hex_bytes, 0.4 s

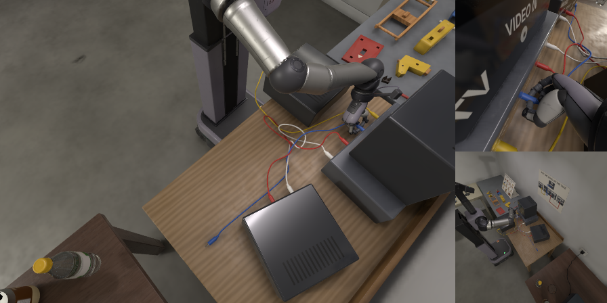R 434 757 408, 56 80 -22, -75 38 -54, 1, tips 11 29 89, 16 47 91, 5 38 53, -8 36 47. Base. Camera 1560, -1 92 40, 100 2 0

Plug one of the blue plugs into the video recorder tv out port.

79C8057CD800800800FFF8008008007FF80680C8008008008008008008058017FE
